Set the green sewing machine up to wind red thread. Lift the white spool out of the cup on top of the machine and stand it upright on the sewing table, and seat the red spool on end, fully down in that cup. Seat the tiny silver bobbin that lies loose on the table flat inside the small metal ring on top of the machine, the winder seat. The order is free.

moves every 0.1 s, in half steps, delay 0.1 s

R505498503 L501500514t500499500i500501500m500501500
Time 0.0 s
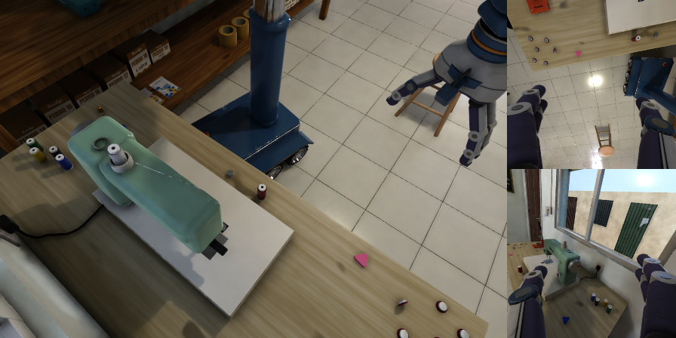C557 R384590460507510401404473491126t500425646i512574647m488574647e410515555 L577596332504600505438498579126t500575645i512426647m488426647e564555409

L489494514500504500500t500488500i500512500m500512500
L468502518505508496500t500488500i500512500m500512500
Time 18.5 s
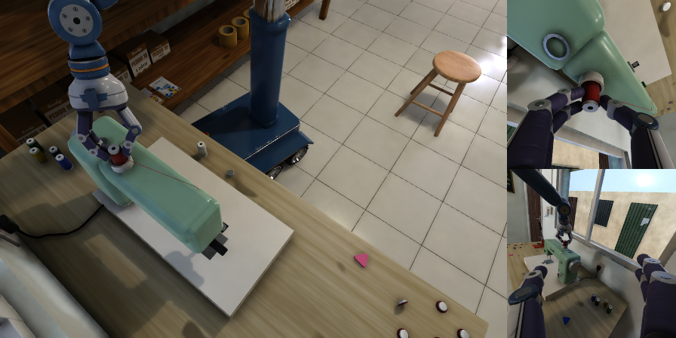C557 R384590460507510401404474491126t500425646i512574647m488574647e411514555 L437625340504592461599501514022t500520645i512482647m488481646e490536419

L508498502t500506500i500493500m500494500
Lt500504500i500495500m500496500
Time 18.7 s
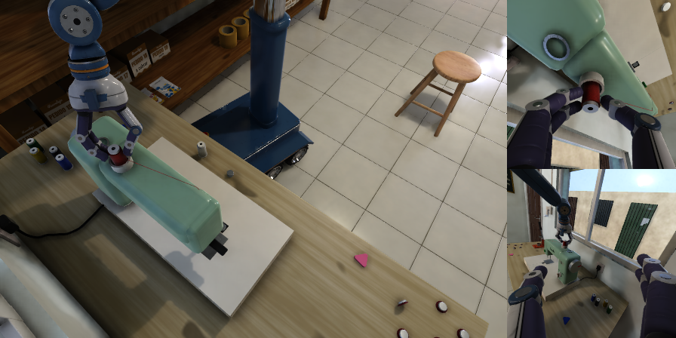C557 R384590460507510401404474491126t500425646i512574647m488574647e411514555 L437626340504592461599501513027t500523645i512479647m488478646e490536418

hold
L508494502
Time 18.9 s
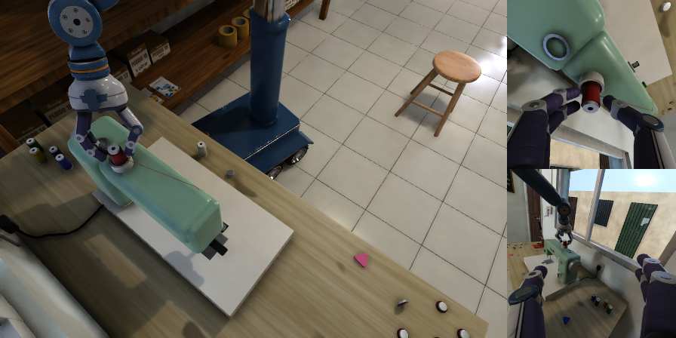C557 R384590460507510401404474491126t500425646i512574647m488574647e411514555 L437626340504592461599501513033t500526645i512475647m488476646e490536419

L508476502
L512454507
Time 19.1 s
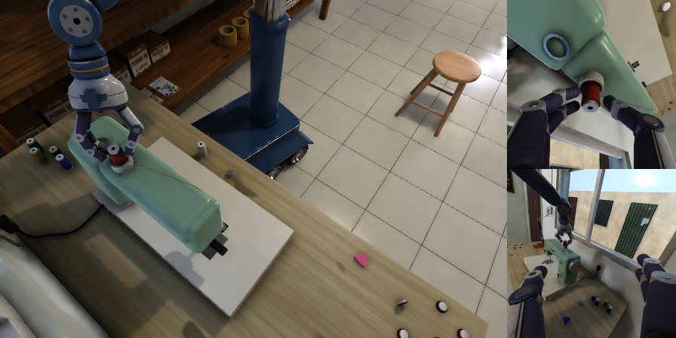C557 R384590460507510401404474491126t500425646i512574647m488574647e411514555 L437625340504592461599501513033t500526645i512475647m488475646e490536419

L532440521499496502500
L557444537499494502500
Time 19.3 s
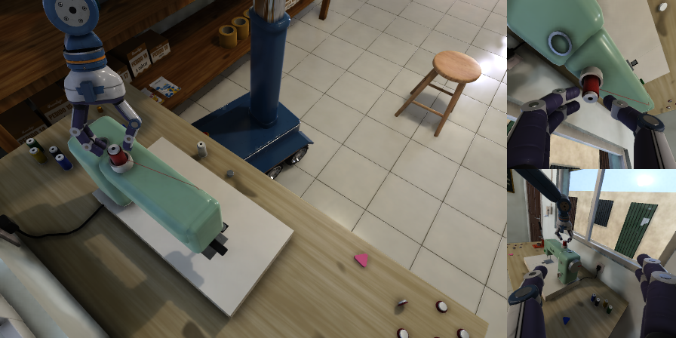C557 R384590459507510401404474491126t500425646i512574647m488574647e411514555 L438620340504592461599501513033t500526645i512475647m488475646e491534419

L580470550498490503500
L592504557498490503500
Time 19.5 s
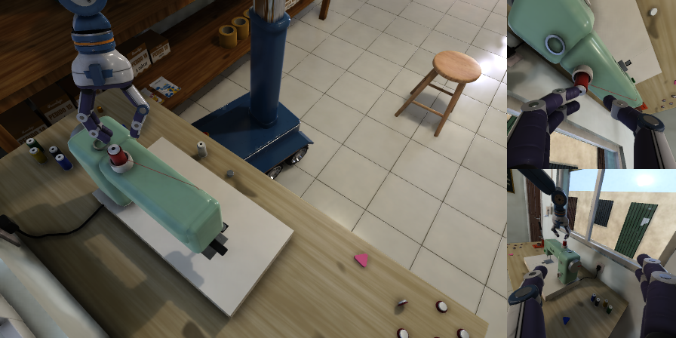C557 R384590460507510401404474491126t500425646i512574647m488574647e411514555 L444615345503592460599503515033t500526645i512475647m488475646e498527421

L591538554501488503500
L586560551501488503500
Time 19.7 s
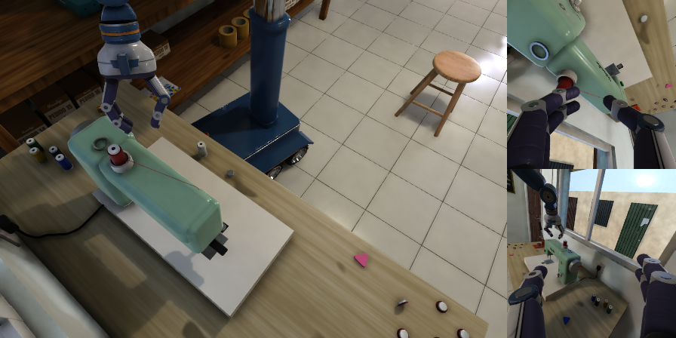C557 R385590460507510401404473491126t500425646i512574647m488574647e411514555 L453616351503592460598505518033t500526645i512475647m488475646e507522422

L577576546500486504500
L572580543498486503500
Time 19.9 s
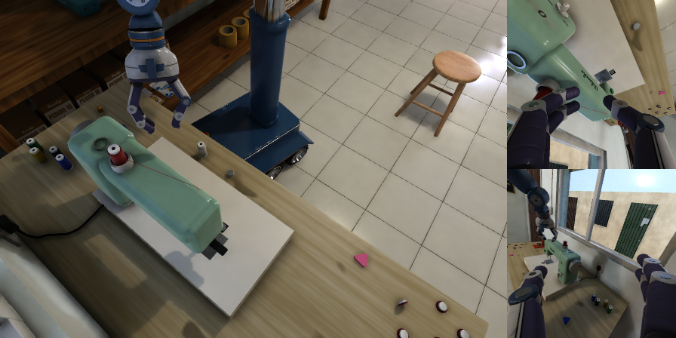C557 R384590460507510401404474491126t500425646i512574647m488574647e410514555 L460624356503592460597507523033t500526645i512475647m488475646e516522421

L568584543498486503500
L566590542500486504500
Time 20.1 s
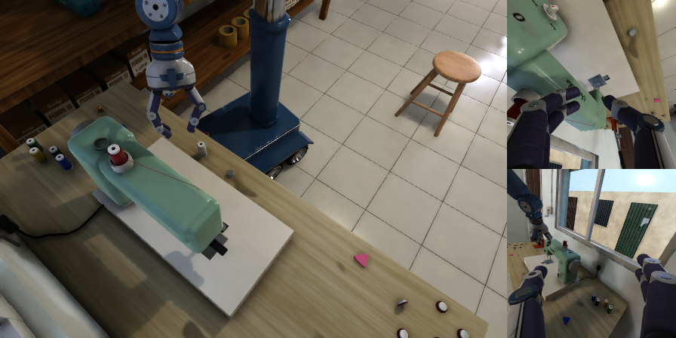C557 R384590460507510401404474491126t500425646i512574647m488574647e410514555 L467632359503591459596509527033t500526645i512475647m488475646e523525417

L562594537500486504500
L559596533498486503500
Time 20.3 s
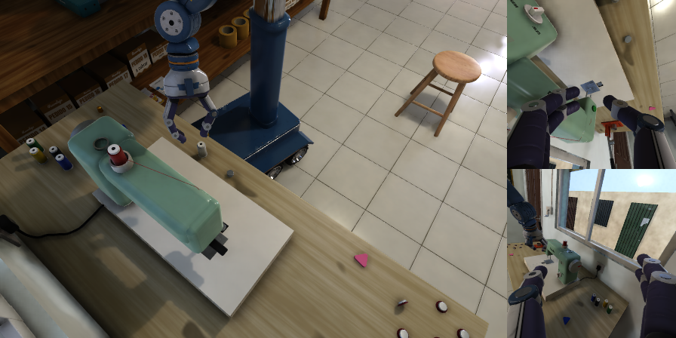C557 R384590460507510401404474491126t500425646i512574647m488574647e410514555 L472642363502591459594512532033t500526645i512475647m488475646e528530413

L556594531499486502500
L554594530500488504500
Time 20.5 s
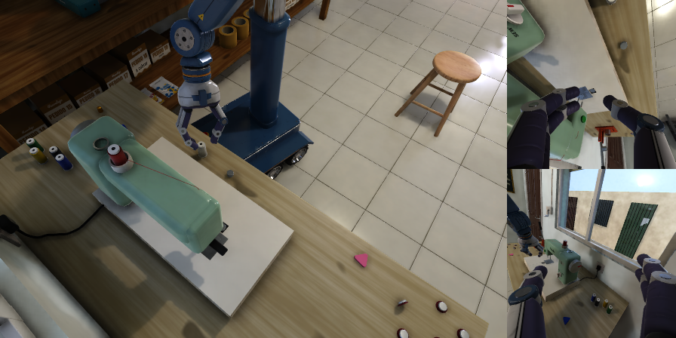C557 R384590460507510401404474491126t500425646i512574647m488574647e411514555 L477652366503591458592514536033t500526645i512475647m488475646e531536408

L551594528498488503500
L550598530498490503500
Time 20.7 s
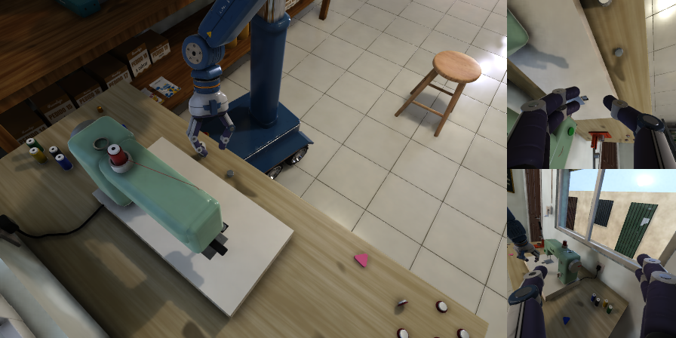C557 R384590460507510401404474491126t500425646i512574647m488574647e411514555 L481662369503591458590516540033t500526645i512475647m488475646e532543404

L545598527498492503500
L539596524500492504500
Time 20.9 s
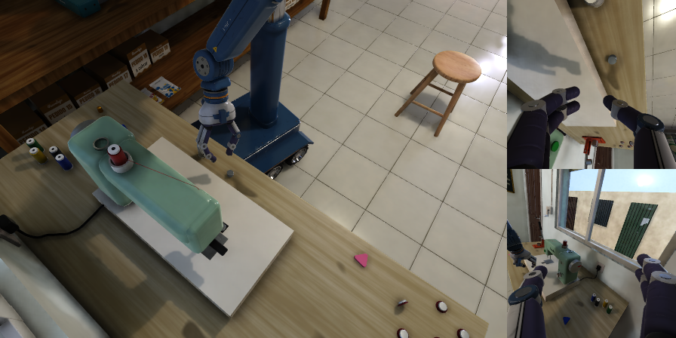C557 R384590460507510401404474491126t500425646i512574647m488574647e411514555 L485673372503590458589517543033t500526645i512475647m488475646e530549401

L531584519501492503500
L522570513501494503500
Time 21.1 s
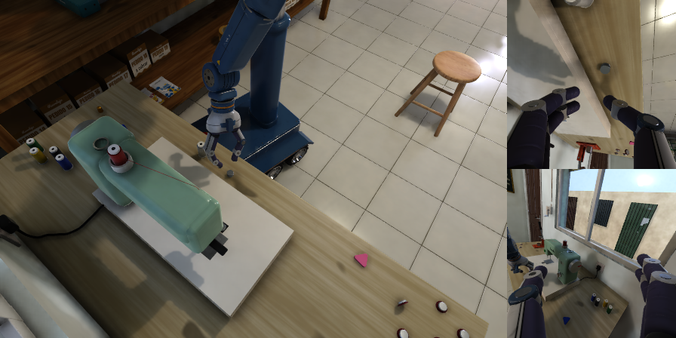C557 R384590460507510401404474491126t500425646i512574647m488574647e411514555 L488683374503590458587519546033t500526645i512475647m488475646e525555399

L514546508
L509526505
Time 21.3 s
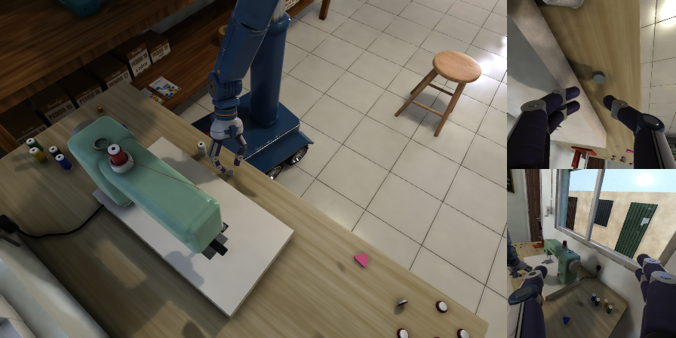C557 R384590460507510401404474491126t500425646i512574647m488574647e411514555 L490690375503591458586519547033t500526645i512475647m488475646e518559398

L508510502
L507504500
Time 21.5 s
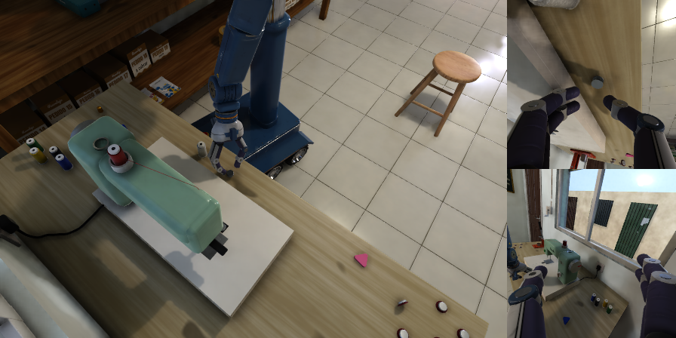C557 R384590460507510401404474491126t500425646i512574647m488574647e411514555 L489693375503591458586519547033t500526645i512475647m488475646e515561398

hold
hold
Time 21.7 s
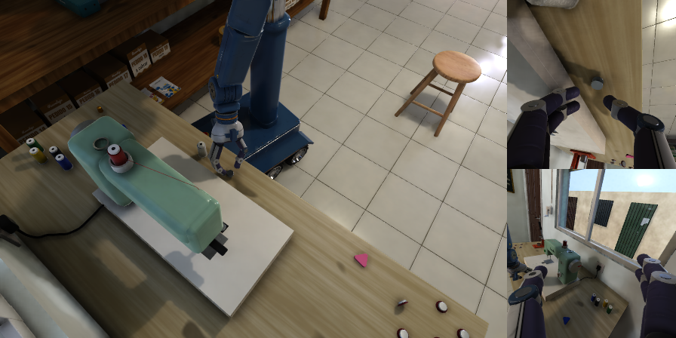C557 R384590460507510401404474491126t500425646i512574647m488574647e411514555 L490693375503591458586519547033t500526645i512475647m488475646e514562398

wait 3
L511498502
hold
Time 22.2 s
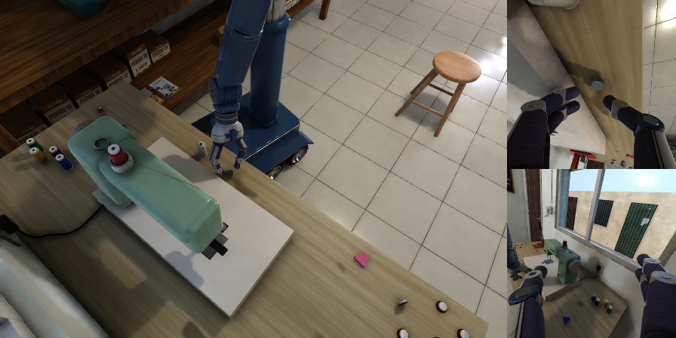C557 R384590460507510401404474491126t500425646i512574647m488574647e411514555 L489693375503591458586519547033t500526645i512475647m488475646e514562398

hold
hold
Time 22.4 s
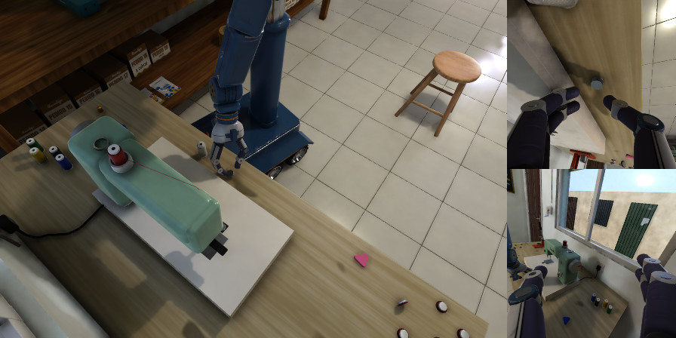C557 R384590460507510401404474491126t500425646i512574647m488574647e411514555 L490693375503591458586519547033t500526645i512475647m488475646e514562398

L511508502
L512522503
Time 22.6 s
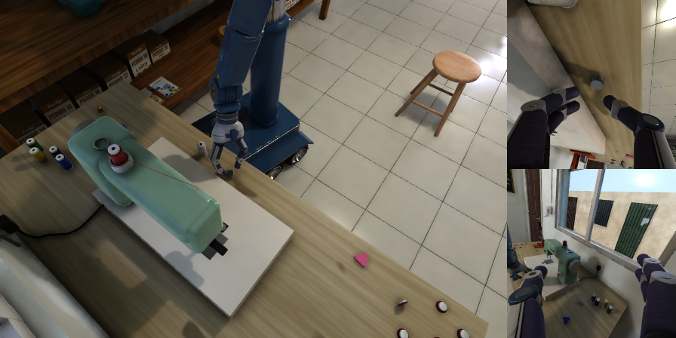C557 R384590460507510401404474491126t500425646i512574647m488574647e411514555 L490693375503591458586520547033t500526645i512475647m488475646e514562398

L512530503
L508530502t500499500
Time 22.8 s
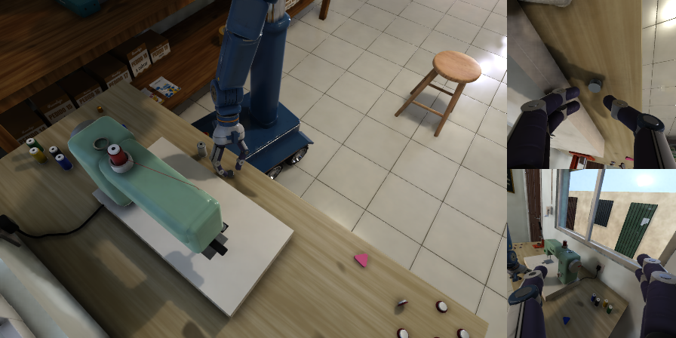C557 R384590460507510401404474491126t500425646i512574647m488574647e411514555 L491696375503591458586519547033t500526645i512475647m488475646e513563398

L506522501t500496499i500503499m500502499
L506514501t500497500i500503500m500503500
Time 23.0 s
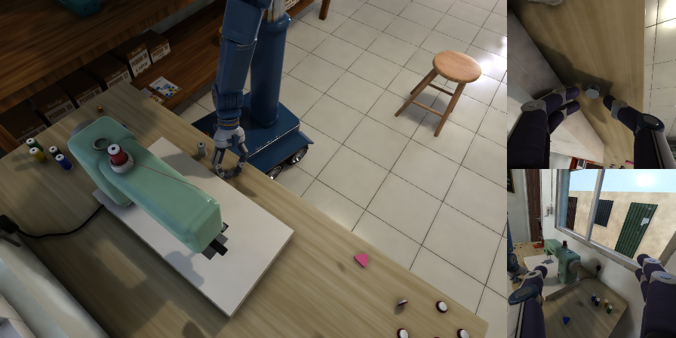C557 R384590460507510401404474491126t500425646i512574647m488574647e411514555 L491699375503591458586519547033t500525645i512475647m488475646e509566398

Lt500497499i500503499
Lt500494499i500505499m500505499
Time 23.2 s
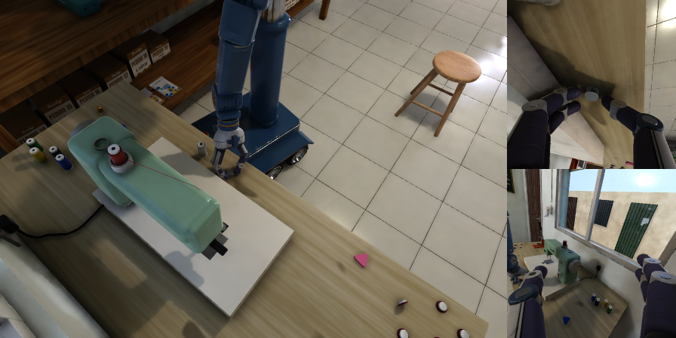C557 R384590460507510401404474491126t500425646i512574647m488574647e411514555 L491700375503590458586519547028t500523644i512477646m488477646e508567398

Lt500490497i500508498m500508498
Lt500490498i500508498m500508498
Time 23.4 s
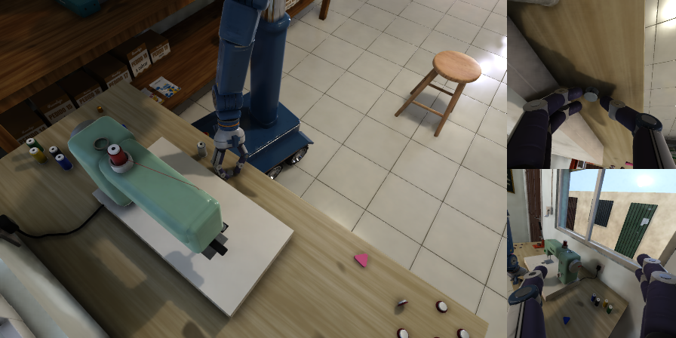C557 R385590460507510401404473491126t500425646i512574647m488574647e411514555 L491700375503591458586519547022t500519643i512480645m488480646e507567398

Lt500492498i500507498m500507498
Lt500496499i500506499m500504499
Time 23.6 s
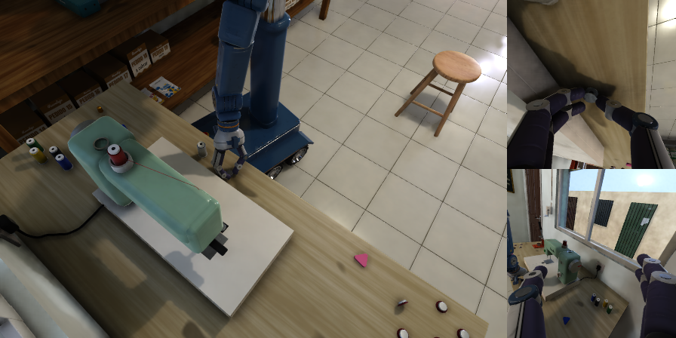C557 R384590459507510401404474491126t500425646i512574647m488574647e411514555 L490701375503591458586519547013t500514642i512483645m488485644e507568398

L508490502t500496499i500507499m500503500
L508480502t500499500i500506499m500500501
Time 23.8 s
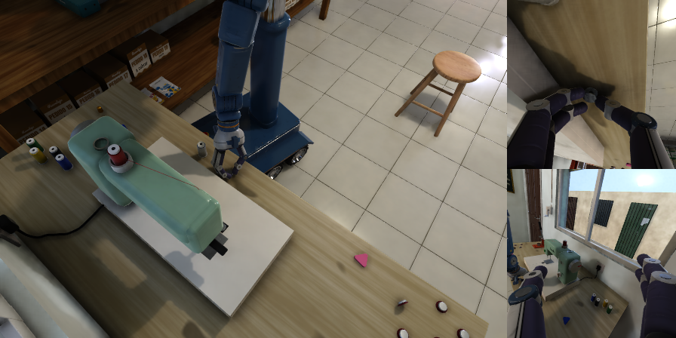C557 R384590460507510401404474491126t500425646i512574647m488574647e411514555 L490701375503591458586519547012t500514643i512483645m488487644e507568398

L506458501t500501501i500504499m500498501
L501434498498502499500t500500501m500498501
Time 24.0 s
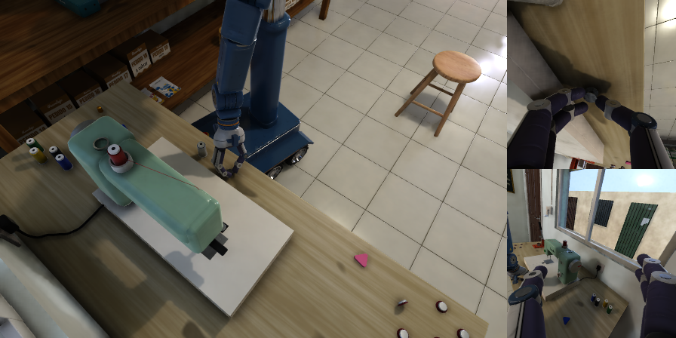C557 R384590460507510401404474491126t500425646i512574647m488574647e411514555 L490698375503591458586519547012t500515643i512483646m488488644e509566398

L491414495498506499500t500498500
L481400489501508498500t500496499i500504499m500501500
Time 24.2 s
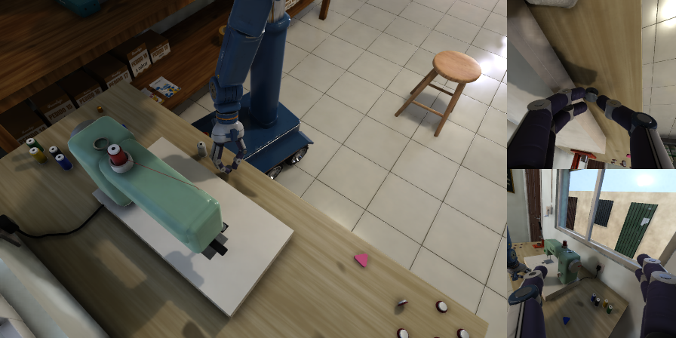C557 R384590459507510401404474491126t500425646i512574647m488574647e411514555 L489691375502590457587520546014t500516644i512483646m488486645e515562398

L473400486501508498500t500495498i500505499m500502500
L469400486498508499500t500494498i500506499m500503500
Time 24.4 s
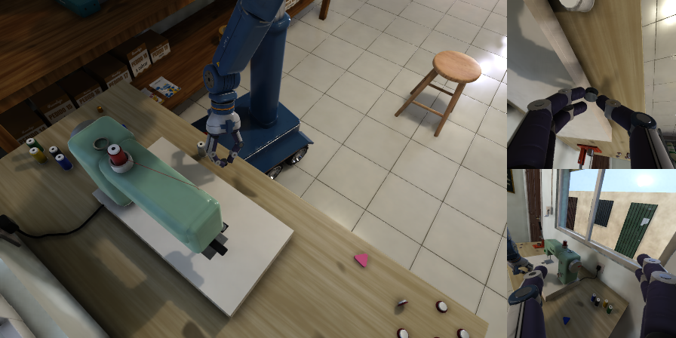C557 R385590460507510401404473491126t500425646i512574647m488574647e410514555 L486680374501591458588519543013t500515644i512483646m488487645e523555399

L465400484498510499500t500493497i500508498m500503499
L464402483501512498500t500493497i500509497m500503499
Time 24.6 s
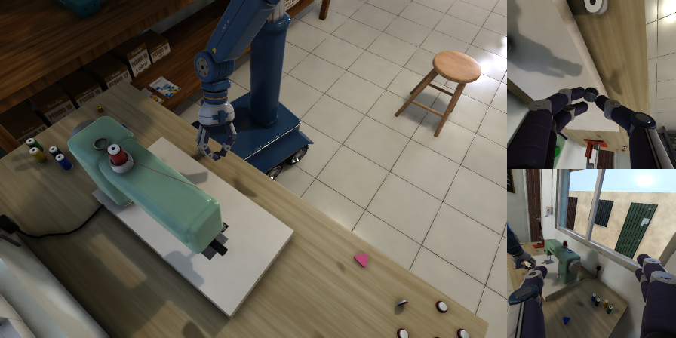C557 R384590460507510401404474491126t500425646i512574647m488574647e411514555 L481670372499590457589520540011t500514644i512483646m488488645e528549401

L464404483501512498500t500493497i500510496
L462404482500512500500t500496499i500509497
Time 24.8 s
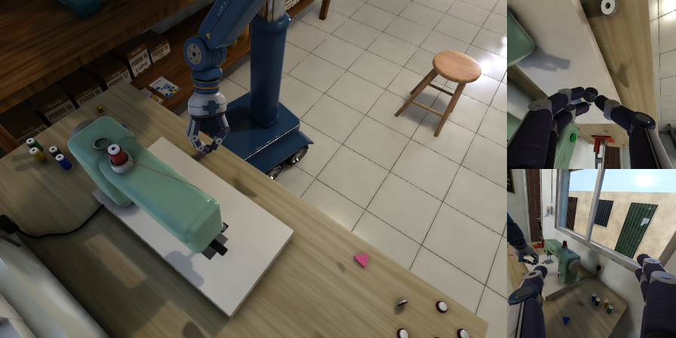C557 R384590460507510401404474491126t500425646i512574647m488574647e410514555 L476660370498591458591519536010t500513643i512483646m488490644e530543404

L459408483500514500500t500499500i500506498m500497501
L455412482501514498500
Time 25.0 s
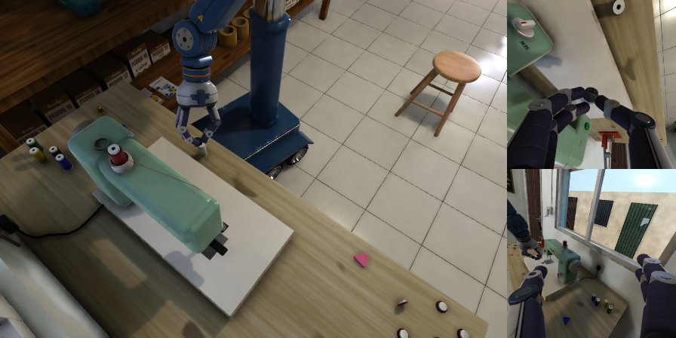C557 R384590460507510401404474491126t500425646i512574647m488574647e411514555 L471650368495591458593519532010t500514644i512483646m488490644e530537408

L450414482501514498500i500505499
L444414480500512500500
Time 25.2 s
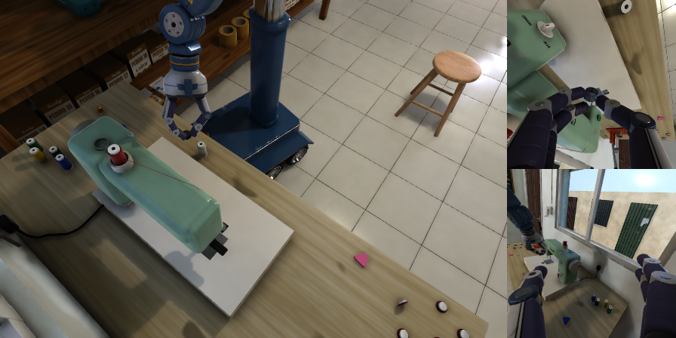C557 R385590460507510401404474491126t500425646i512574647m488574647e411514555 L465641366494591458595518527012t500515644i512483646m488488645e527531412

L441422478500512500500
L434428474500512500500
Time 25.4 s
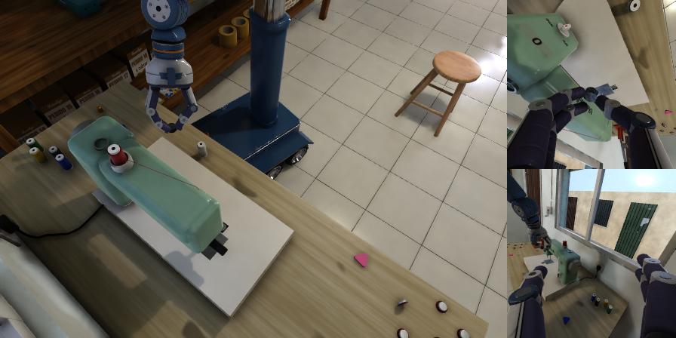C557 R384590460507510401404474491126t500425646i512574647m488574647e411514555 L458632363492591459596519522012t500515644i512483647m488488645e522525417

L426444472500512500500t500496499i500507498m500501500
L415458470499512502500t500497499i500505498
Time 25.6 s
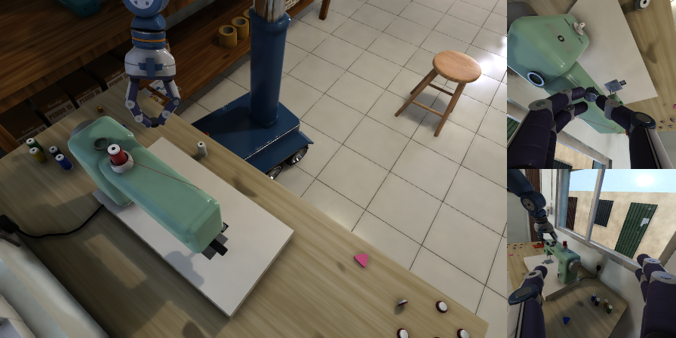C557 R384590460507510401404474491126t500425646i512574647m488574647e411514555 L450625360491591459597518518012t500515644i512483647m488488645e515521422

L411484470501510503500t500496499i500506498
L415504470501508503500t500495499m500501500
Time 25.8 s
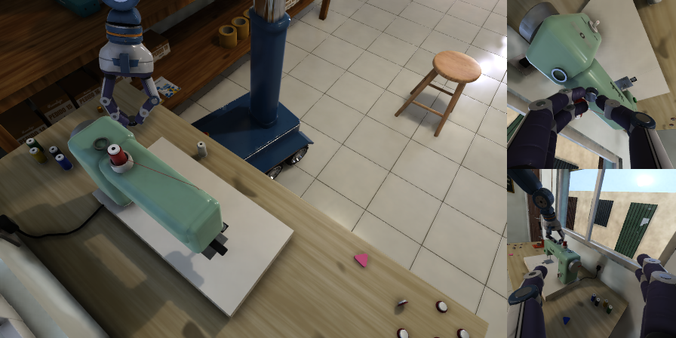C557 R384590460507510401404474491126t500425646i512574647m488574647e411514555 L440621357489590459597519514012t500515644i512483646m488488645e506520425

L433516476500506500500t500494498i500507498m500501500
L454520484500504500500i500508497m500502499
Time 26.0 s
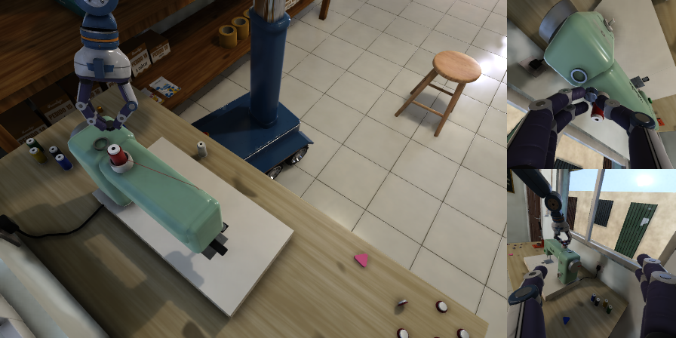C557 R384590460507510401404474491126t500425646i512574647m488574647e411514555 L430622354487591459598519511011t500514644i512483647m488489645e497524426

L476516493t500493497i500509497m500503499
L495510497
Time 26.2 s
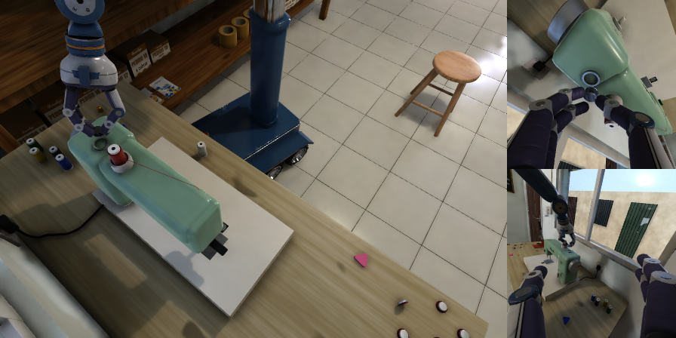C557 R384590460507510401404474491126t500425646i512574647m488574647e411514555 L425624352487591460598518510010t500514644i512483647m488490645e490528425

L504504500t500497499i500507498m500499501
L508504502t500499500i500505499m500496502
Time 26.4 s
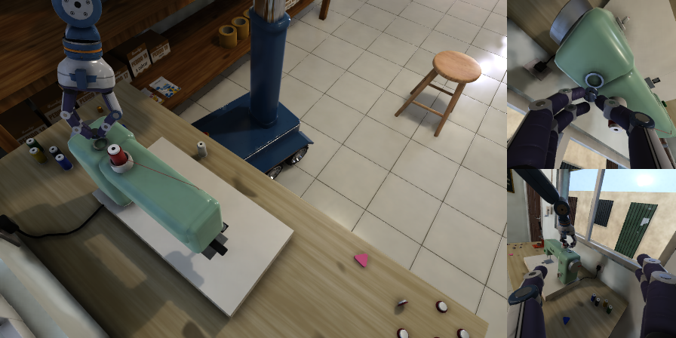C557 R384590460507510401404474491126t500425646i512574647m488574647e411514555 L424625351487591460598519510009t500514644i512483647m488491644e489529425

hold
Lt500499500
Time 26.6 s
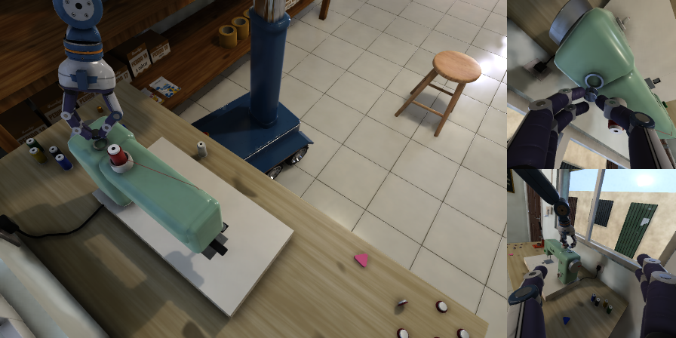C557 R384590460507510401404474491126t500425646i512574647m488574647e411514555 L424626352486591460598519510012t500514645i512483647m488489646e488530425

hold
Li500504499
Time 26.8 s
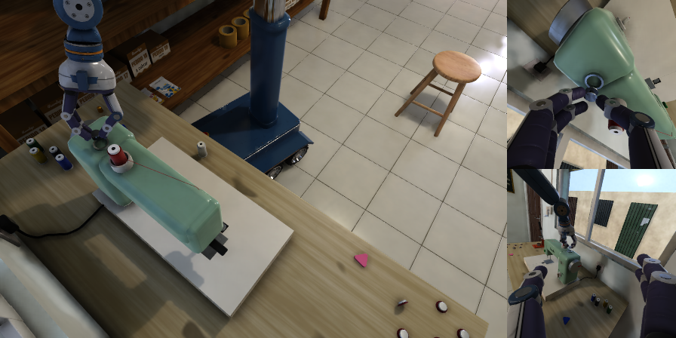C557 R384590460507510401404474491126t500425646i512574647m488574647e411514555 L424626352487591460598519510013t500515645i512483647m488487646e488530425

L508498502
hold
hold
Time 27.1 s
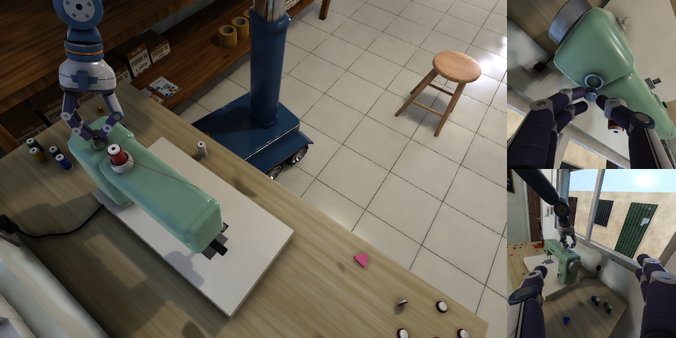C557 R384590460507510401404474491126t500425646i512574647m488574647e411514555 L424626352486591460598519510013t500515645i512483647m488487646e488530425

L503500502
hold
hold
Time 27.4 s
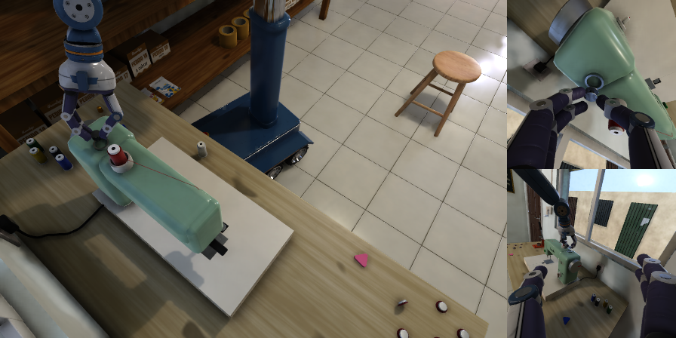C557 R384590460507510401404474491126t500425646i512574647m488574647e411514555 L424626352487591460598519510013t500515645i512483647m488487646e488530425

hold
L506506501
L505516503
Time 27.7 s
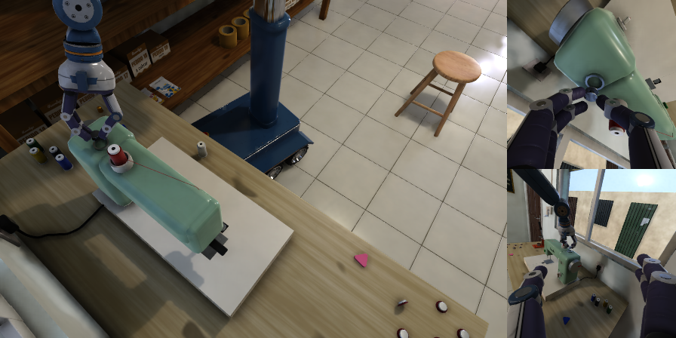C557 R384590460507510401404474491126t500425646i512574647m488574647e411514555 L424626352487591460598519510013t500515645i512483647m488487646e488530425

L505520503
L505518503
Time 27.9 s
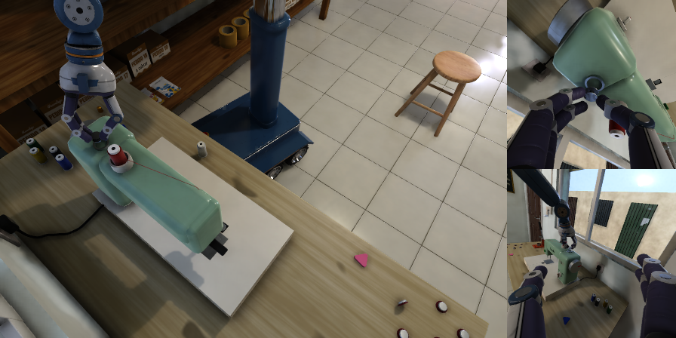C557 R384590460507510401404474491126t500425646i512574647m488574647e411514555 L424628352486591460598519510013t500515645i512483647m488487646e487531424

L508516502
L508510502i500503499
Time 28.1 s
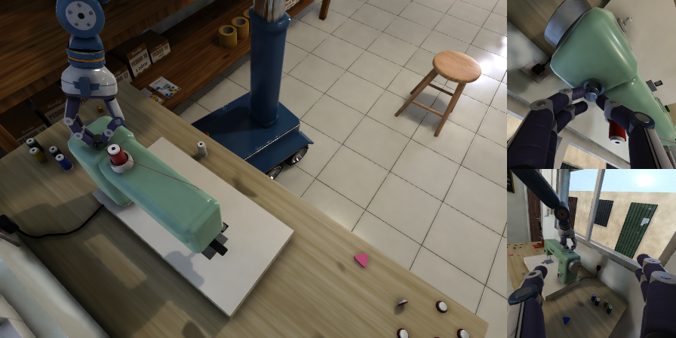C557 R384590460507510401404474491126t500425646i512574647m488574647e411514555 L423630352487591460598519510013t500515645i512483647m488487646e487532424

L508504502t500499500i500501500
Lt500501500i500499500m500499500
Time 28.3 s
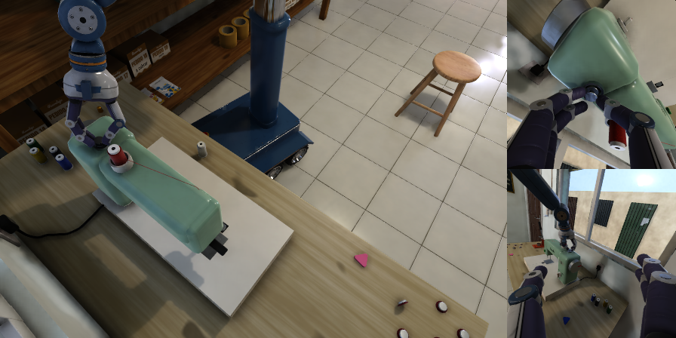C557 R384590460507510401404474491126t500425646i512574647m488574647e411514555 L424631352486591460598519510013t500515645i512483647m488487646e486533424

Lt500504500i500497500m500496500
Lt500506500i500495499m500494500
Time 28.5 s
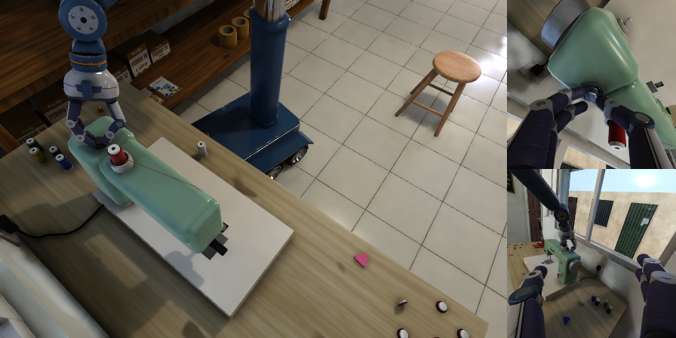C557 R385590460507510401404473491126t500425646i512574647m488574647e411514555 L424631352486591460598519510013t500515645i512482647m488487646e486533424

Lt500508501m500494500
Lt500507501i500498499m500495500
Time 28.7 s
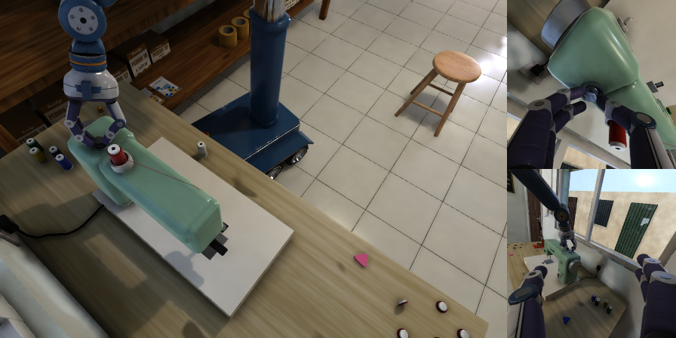C557 R384590460507510401404474491126t500425646i512574647m488574647e411514555 L423631352486591460598519510017t500516644i512480647m488484646e486533424

L508498502t500503501
L508494502t500506500i500495500m500492500
